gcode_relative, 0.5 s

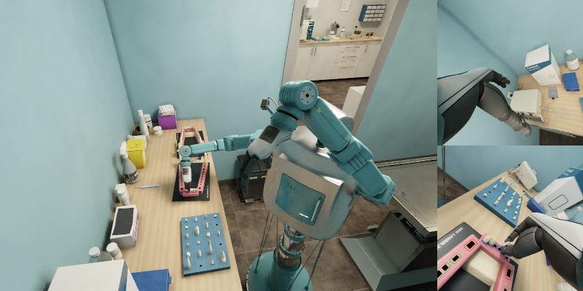R 289 -569 95, -1 0 -100, 71 71 0, 0, tips 15 36 125, 16 58 126, 6 44 68. L 485 -5 693, 8 0 -100, -100 0 -8, 96, tips 15 12 123, 21 -106 124, 4 -106 125. Base. Camera 873 234 1108, -59 -56 -58, -69 73 -1

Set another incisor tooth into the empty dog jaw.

T1 G91 G1 X0.0 Y0.0 Z-12.2 A-0.3 B-0.3 C-0.3 S0.1
